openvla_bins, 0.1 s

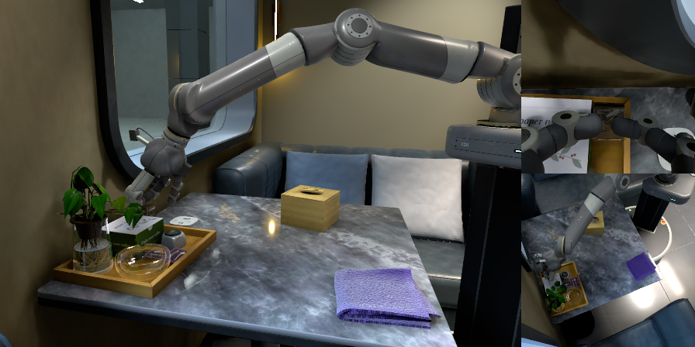R -285 70 906, -50 80 33, 29 -20 94, 8, tips 0 -18 156, 30 97 175, 0 13 158, -30 98 175. Camera 354, 1 -98 -21

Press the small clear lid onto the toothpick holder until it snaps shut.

128 128 128 128 128 128 69 128 124 128 128 128 128 128 133 128 128 128 128
